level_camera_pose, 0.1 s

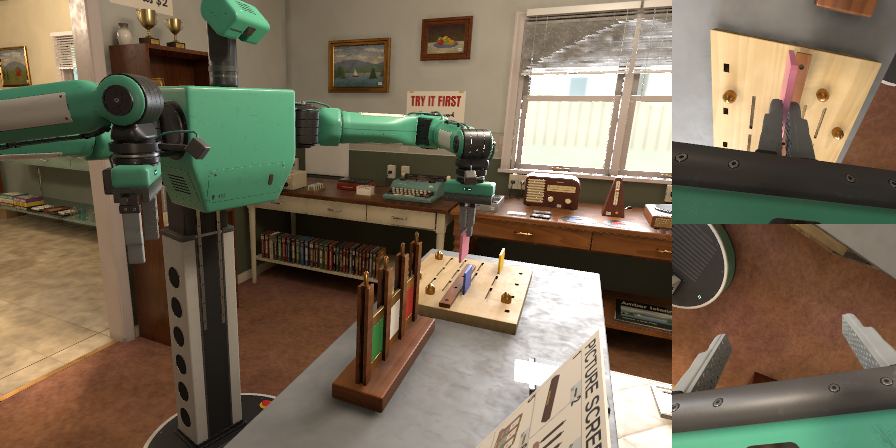R -288 207 672, 0 100 0, 20 0 -98, 110. L 320 296 1086, 0 100 -1, -89 0 45, 5. Base. Camera 527, 0 25 97, 100 -1 0
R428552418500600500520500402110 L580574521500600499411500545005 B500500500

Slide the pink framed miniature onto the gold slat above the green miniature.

L572568512500600499411500545000
